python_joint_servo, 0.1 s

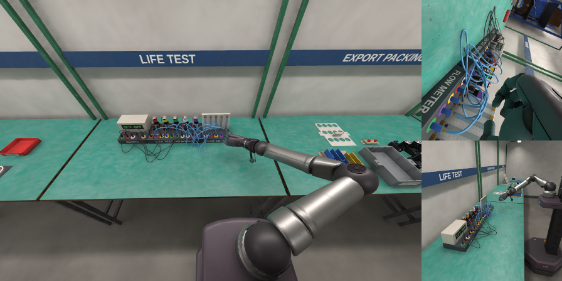R joints 63 80 65 102 -135 -18 -33, 638 20 140, 93 18 -32, -19 98 2, 11, tips 17 29 106, 17 66 108, 7 44 74, -10 41 66, -22 39 59. Torso joints 699. Base. Camera 21 150 784, 67 -2 -74, -3 -100 0
arm.servo_j([1.108, 1.398, 1.132, 1.780, -2.359, -0.320, -0.568])
arm.gripper.move(0.011)
arm.move_thumb(0.017, 0.029, 0.106)
arm.move_index(0.017, 0.066, 0.108)
arm.move_middle(0.007, 0.044, 0.074)
arm.move_ring(-0.010, 0.041, 0.066)
arm.move_little(-0.022, 0.039, 0.059)
torso.move(0.699)
base.move(0.000, 0.000, 0.000)

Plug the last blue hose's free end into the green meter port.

arm.servo_j([1.122, 1.389, 1.138, 1.800, -2.356, -0.316, -0.568])
arm.gripper.move(0.012)
arm.move_thumb(0.017, 0.029, 0.107)
arm.move_index(0.018, 0.066, 0.107)
arm.move_little(-0.021, 0.039, 0.059)
